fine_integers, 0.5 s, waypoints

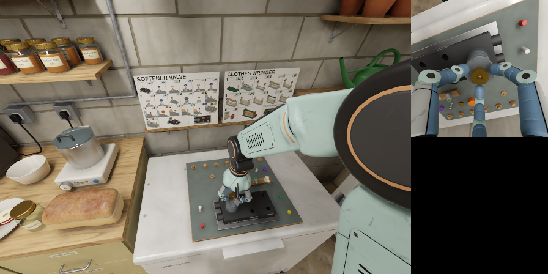R 373 43 146, 0 0 -100, 75 67 0, 39, tips 0 -27 146, 24 14 146, -24 14 146. Base. Camera 56 197 704, 77 -12 -63, -15 -99 0
37253,4275,14577,12825,28659,63,3889,0,-2725,14619,2368,1375,14613,-2407,1371,14648,0,0,0

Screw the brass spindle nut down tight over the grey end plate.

37254,4265,14590,-3118,31240,-15,3931,0,-2751,14600,2395,1406,14618,-2383,1360,14655,-8,-1,0
